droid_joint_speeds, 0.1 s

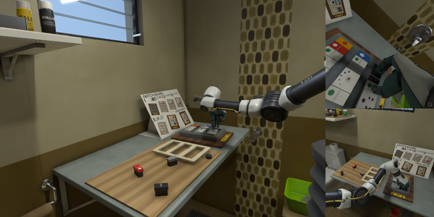R joints 31 46 53 2 -86 82, 384 -718 76, 1 0 -100, -29 -96 0, 37, tips 15 20 125, 24 72 125, 6 72 125, -10 41 65, -22 39 59. Torso joints 365. Base. Camera 367 400 393, 28 -94 -18, -96 -27 -4

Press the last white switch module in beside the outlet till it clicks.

[0.02, -0.05, -0.12, -0.05, 0.10, 0.02, 0.64, 0.000, 0.000, 0.000, 0.000, 0.000, 0.000, 0.000, 0.000, 0.000, 0.000, 0.000, 0.000, 0.000, 0.000, 0.000, -0.001, 0.000, 0.000, 0.00]
